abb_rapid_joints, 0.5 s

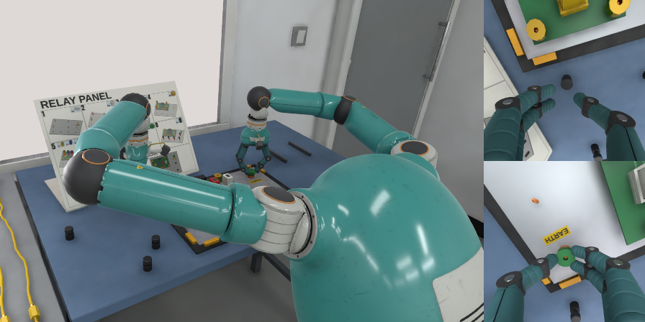R joints 116 48 -67 98 95 -98 11, 502 -49 38, 0 0 -100, 42 91 0, 16, tips 0 -17 145, 12 17 146, -12 15 146. L joints 118 90 -78 104 104 -91 22, 505 327 62, 1 -1 -100, -94 33 -1, 24, tips 0 22 146, 12 -20 146, -12 -20 147. Torso joints 350. Base. Camera -335 650 623, 70 -55 -46, -58 -81 8
T_ROB_R: MoveAbsJ [116.5,47.9,-66.5,97.6,95.3,-97.9,11.3], vmax, fine, tool0;
T_ROB_R: g_MoveTo 16.1;
T_ROB_R: Set_thumb [0.0,-17.2,144.9];
T_ROB_R: Set_index [11.5,16.7,146.1];
T_ROB_R: Set_middle [-11.5,15.2,145.7];
T_ROB_L: MoveAbsJ [117.9,90.0,-77.6,103.7,104.2,-91.3,21.5], vmax, fine, tool0;
T_ROB_L: g_MoveTo 24.5;
T_ROB_L: Set_thumb [0.0,21.5,145.7];
T_ROB_L: Set_index [11.5,-20.0,146.3];
T_ROB_L: Set_middle [-11.5,-20.1,147.0];
Set_torso [350.4];
Set_base [0.0,0.0,0.0];

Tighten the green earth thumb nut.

T_ROB_R: MoveAbsJ [117.2,47.9,-68.0,97.6,95.9,-96.7,68.7], vmax, fine, tool0;
T_ROB_R: g_MoveTo 0.9;
T_ROB_R: Set_thumb [0.0,5.8,132.9];
T_ROB_R: Set_index [11.5,-0.3,139.1];
T_ROB_R: Set_middle [-11.5,-0.8,138.7];
T_ROB_L: MoveAbsJ [117.7,89.9,-77.8,103.6,104.1,-91.1,21.4], vmax, fine, tool0;
T_ROB_L: g_MoveTo 24.4;
T_ROB_L: Set_index [11.5,-20.2,146.2];
T_ROB_L: Set_middle [-11.5,-20.0,147.0];
Set_torso [351.7];
Set_base [-0.1,-0.1,0.0];
